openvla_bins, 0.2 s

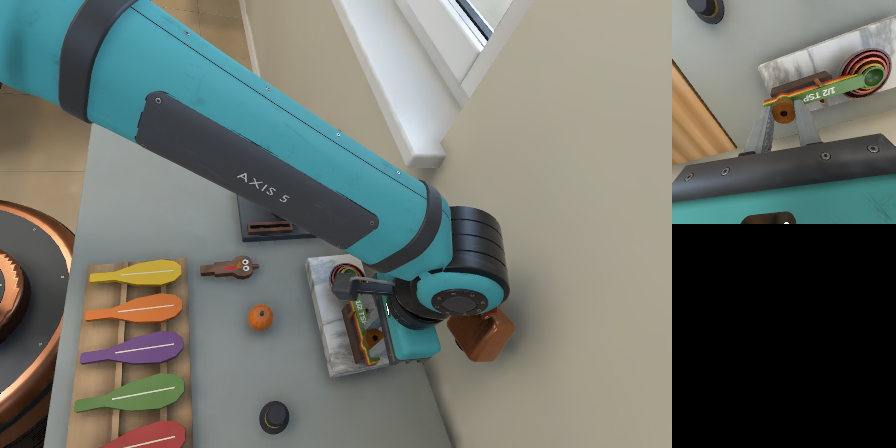R 57 161 525, -26 56 78, -15 -82 55, 27. Camera 1322, 27 -56 -78

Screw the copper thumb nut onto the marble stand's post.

128 128 128 108 173 191 0
